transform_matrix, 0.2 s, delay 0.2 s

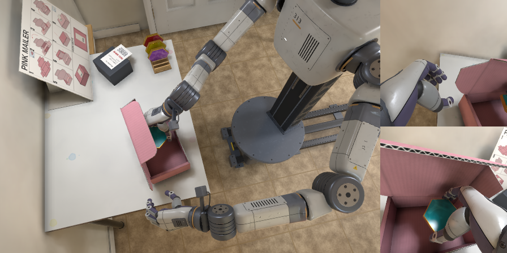R 677 -18 905, 18 25 -95, 81 -59 0, 87, tips 15 -3 124, 24 97 125, 6 100 125, -10 42 56, -22 42 51. L 758 187 937, 10 -75 -66, -99 -3 -12, 43, tips 15 -18 124, 21 -76 125, 4 -75 125, -13 -76 121, -28 -78 109. Camera 717 344 1761, -18 -36 -92, -87 49 -2
right matrix: 0.558 0.811 0.179 0.677 0.771 -0.586 0.251 -0.018 0.308 -0.002 -0.951 0.905; gripper: 0.087; thumb: 0.015 -0.003 0.124; index: 0.024 0.097 0.125; middle: 0.006 0.100 0.125; ring: -0.010 0.042 0.056; little: -0.022 0.042 0.051
left matrix: -0.070 -0.993 0.099 0.758 -0.665 -0.027 -0.746 0.187 0.743 -0.118 -0.659 0.937; gripper: 0.043; thumb: 0.015 -0.018 0.124; index: 0.021 -0.076 0.125; middle: 0.004 -0.075 0.125; ring: -0.013 -0.076 0.121; little: -0.028 -0.078 0.109

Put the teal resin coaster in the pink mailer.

right matrix: 0.554 0.811 0.188 0.678 0.774 -0.584 0.242 -0.018 0.306 0.011 -0.952 0.880; gripper: 0.072; thumb: 0.014 0.013 0.125; index: 0.023 0.088 0.126; middle: 0.008 0.093 0.125; ring: -0.010 0.043 0.056
